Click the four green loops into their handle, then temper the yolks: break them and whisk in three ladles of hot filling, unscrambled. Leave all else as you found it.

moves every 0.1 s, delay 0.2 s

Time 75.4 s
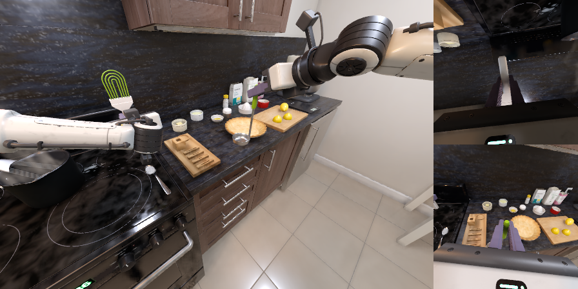C534 R529532370462547580590501543014e617508274 L419552370437514577423500437019e402518280 E494535

B500500528
R498500500 L498500499 B500500539
B500500549
B500500557
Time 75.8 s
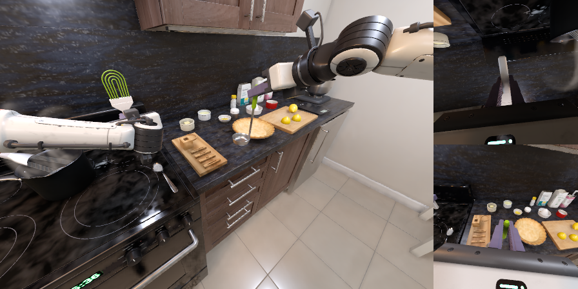C534 R529533370462547579590501543014e616508274 L419552370437514577423500437019e402518279 E494535

R499499500 L499500500 B500500564
B500500570
L499500499 B500500574
B500500576
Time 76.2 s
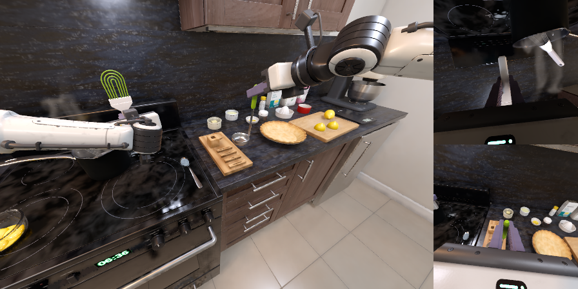C534 R529532370462547579590501543014e616508275 L419552370437514577422500437019e402518279 E494535

B500500576
R500500500 B500500574
B500500571
B500500566
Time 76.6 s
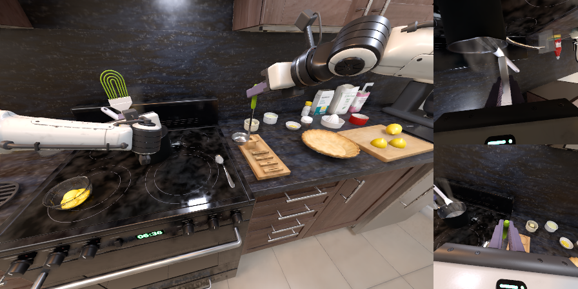C534 R529532371462547580590501543014e616508275 L419552370438514577422500437019e402518279 E494535

B500500560
L501499500 B500500551
R501500499 B500500542
B500500532
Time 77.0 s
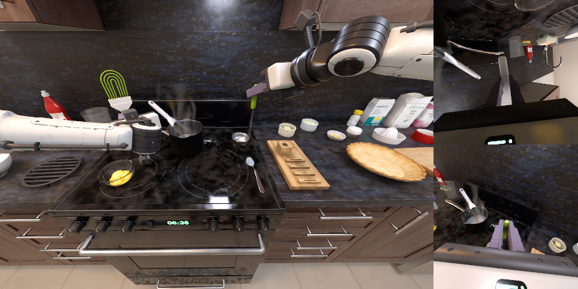C534 R529533371462547580590500543014e616508275 L419552370438514577422500437019e402518279 E494535

L501500501 B500500521
R501499500 B500500509
R502499500 L502500500
hold
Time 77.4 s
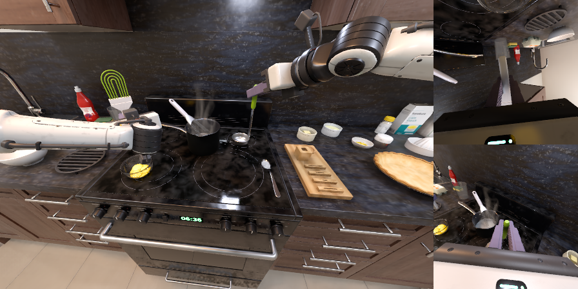C534 R529533370462547580590500543014e617508274 L419552370438514577422500437019e402518280 E494535

R501500499
hold
hold
hold
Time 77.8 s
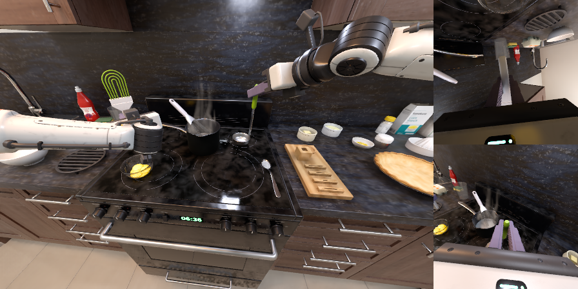C534 R529532370462547580590501543014e617508274 L419552370437514577423500437019e402518280 E494535

R494499504 L499504496499496490500
R489497507 L498509492497491480500
R487497508 L497511490496488476500
R487497508 L498511489496487474500
R486497509500499500500 L500511489496487473500
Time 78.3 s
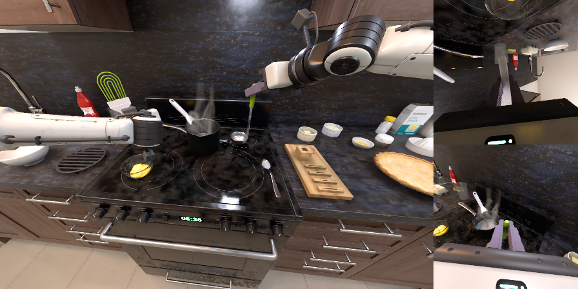C534 R526532372462547579590501543014e613507277 L419554368435529570430513430019e402519280 E494535

R486497509 L501511489495487473500
R485497510 L501510489495487473500
R484497510 L502509489496486474500e495502497
R484497510 L503509490496486474500e495502497
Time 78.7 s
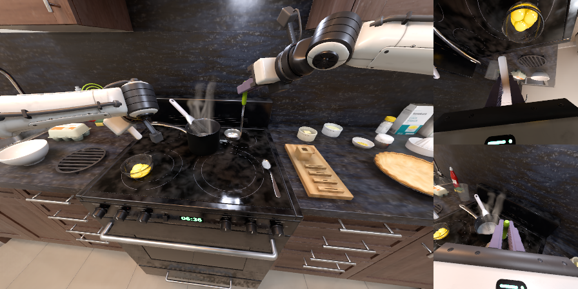C534 R521531376462548579590500544014e609505281 L419559364439556556452530418019e401521279 E494535

R484496510500499500500 L504508490496486474500e493504496
R484497510 L504507490496486473500
R484498510 L504507491496486473500
R484498511e482495508 L505506491496486474500
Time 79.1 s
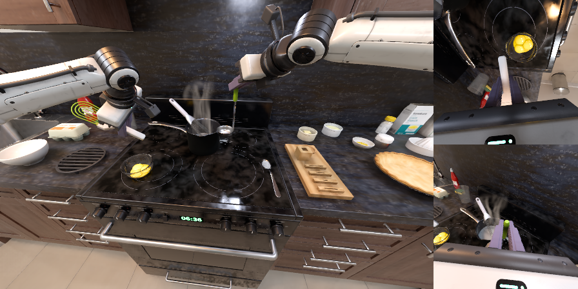C534 R513529381461548579590501544014e600503286 L420563358460583539490538408019e397523278 E494535

R484498511e482495508 L505506491496486474500
R484497510e483497508 L505504492497486474500
R484498510 L506504493497486474500
R484499510500499500500 L506503493496486474500
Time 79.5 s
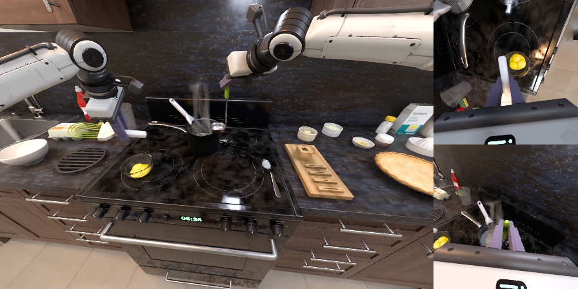C534 R505529386461548578590500544014e592502290 L422566355490595528525530408019e392527274 E494535

R484499510 L506502493496486473500
R484498510 L506501493496486473500
R484498510 L505501494497486474500
R485499510501500500500 L505500495497486474500
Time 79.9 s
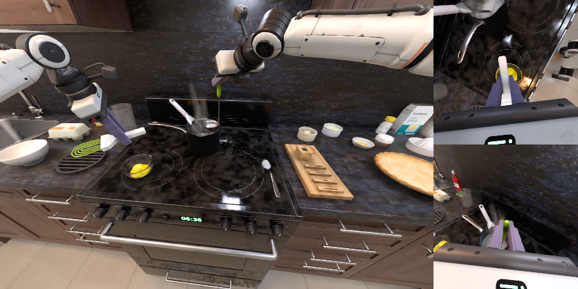C534 R499528390460548578589500545014e586502293 L425567352520595525550512414019e387532271 E494535

R487500509 L505499495496486473500e483517479
R489500507 L505499496496486473500e483516476
R489500507 L504498496497486474500
R489499507 L503498496498487477500
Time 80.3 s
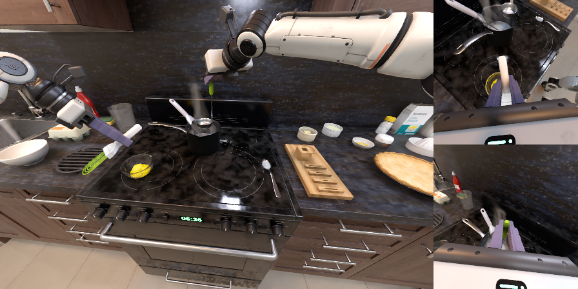C534 R492528394460548578589500545014e579503296 L427567349551582528567483428019e379540262 E494535

R490499506 L502498497498490482500
R495500503 L501499499498495490500
R499500501
L501500500500500500500
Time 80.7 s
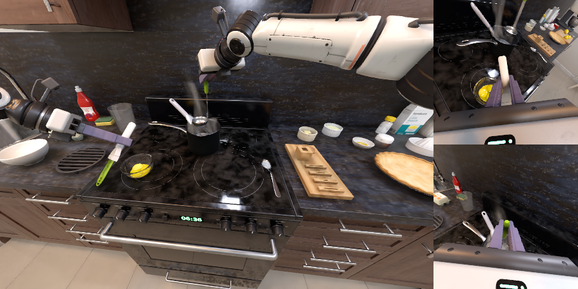C534 R488527397460548578589500545014e573504297 L429566348569562537569457442019e373547252 E494535

R500500500
hold
L499500501501500499500
L497496507505497495500
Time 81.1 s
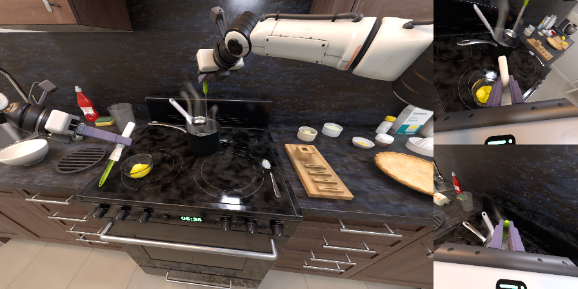C534 R487528397460548578589500545014e572504298 L429566348571560538569455443019e373548251 E494535

L494491513509494491500
L491489516511492490500
L491489517511492490500
L491488516511492489500
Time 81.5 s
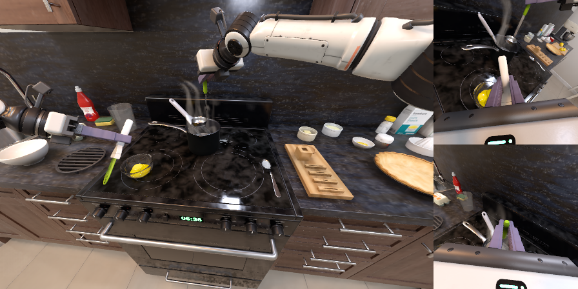C534 R487528397460548578589500545014e572504298 L427564351573552545568454443019e372550249 E494535

L490488516512491489500
L490488516512491490500
L490488516512492490500
L490489515511492489500
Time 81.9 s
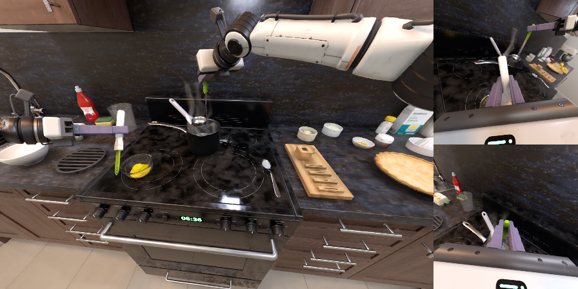C534 R487528397460548578589500545014e572504298 L423559358573531562568453444019e371554243 E494535

L490493515511492489500
L492508512508494491500e509527499
L495524508504495493500e513534499
L498530504501497495500
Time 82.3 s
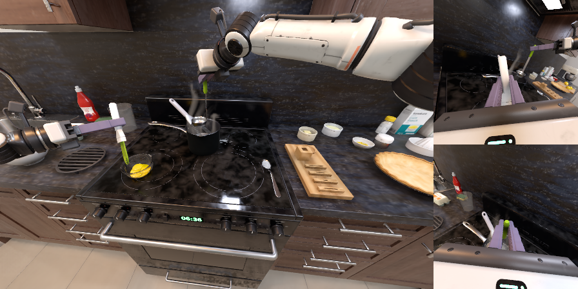C534 R487528397460548578589500545014e572504298 L418555366567505574567452443019e373565241 E494535

L500528501
L501520500499500499500
L501513500
L500510500
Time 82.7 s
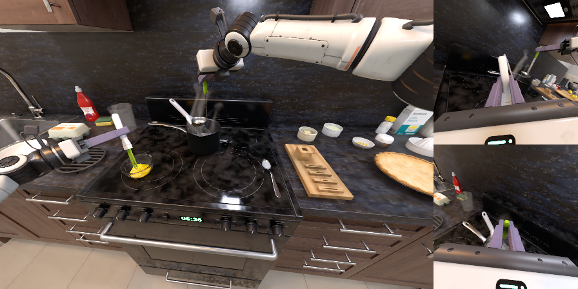C534 R487528397460548578589500545014e572504298 L417568367564500577566449445019e377575241 E494535

L500510500
L500510500e506510501
L500509500
L501506500
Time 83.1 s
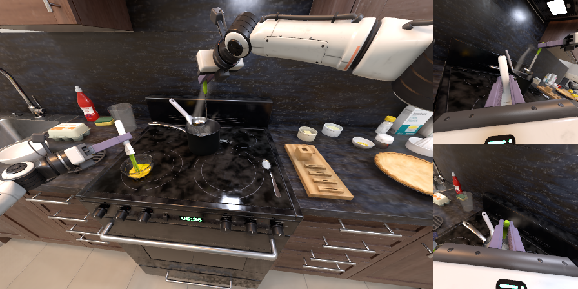C534 R487528397460548578589500545014e572504298 L417572368564500577566448445019e379578241 E494535

hold
hold
hold
hold
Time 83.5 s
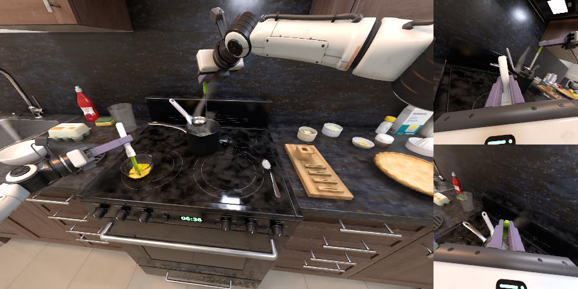C534 R487528398460547579589500545014e572504298 L417574368564500577566448445019e380579241 E494535

L500494499
L501485500
L501479501502500502500
L502482503504500504500
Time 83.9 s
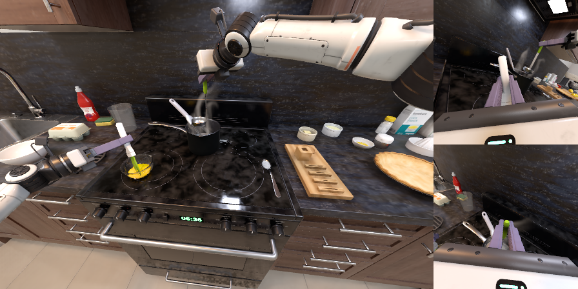C534 R487528397460548578589500545014e572504298 L417573367564500577566448445019e379578241 E494535

L504487506507500507500
L506492508508500509500
L504501506506500508500
L502508503504500505500
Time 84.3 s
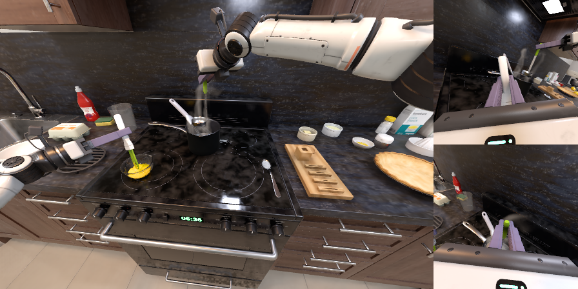C534 R487528397460548579589500545014e572504298 L419565369564500577570458442019e379576244 E494535

L501511501
L501510500
L500509500
L499508500
